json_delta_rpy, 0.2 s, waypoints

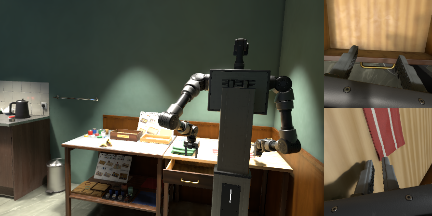R 467 -181 853, 76 17 -63, 64 2 77, 15. L 128 292 883, 22 1 -97, -11 -99 -3, 67. Base. Camera -1503 40 1423, 95 29 -12, 29 -96 3

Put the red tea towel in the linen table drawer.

{"right": {"position": {"x": 0.2, "y": 0.1, "z": -0.1}}, "left": {"position": {"x": 0.3, "y": 0.0, "z": -0.1}}, "base": {"forward": 16.3, "left": 0.0, "turn_left": 0.0}}
